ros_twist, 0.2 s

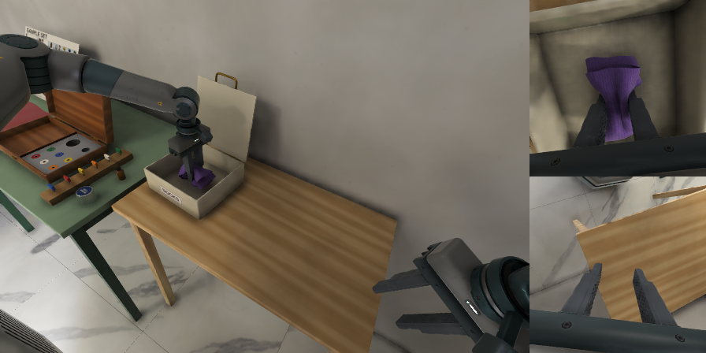R 476 -300 982, 14 32 -94, 33 88 35, 49. L 603 324 826, 0 0 -100, -100 -1 0, 28. Base. Camera 193 -191 1405, 64 38 -67, 57 -82 8

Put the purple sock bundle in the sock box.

right_twist: {linear: {x: 0.000, y: 0.000, z: 0.000}, angular: {x: 0.00, y: 0.00, z: 0.00}}
right_gripper: {position: 0.049}
left_twist: {linear: {x: 0.001, y: -0.003, z: -0.054}, angular: {x: 0.00, y: 0.00, z: 0.00}}
left_gripper: {position: 0.028}
cmd_vel: {linear: {x: 0.000, y: 0.000}, angular: {z: 0.00}}
